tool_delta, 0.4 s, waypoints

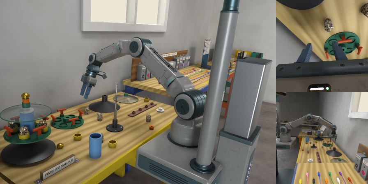R -294 455 1341, -27 95 -17, 55 0 -84, 54. Base. Camera 570, 2 29 96, 100 -7 0

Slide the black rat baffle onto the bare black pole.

R656473441507456513500 B500500500
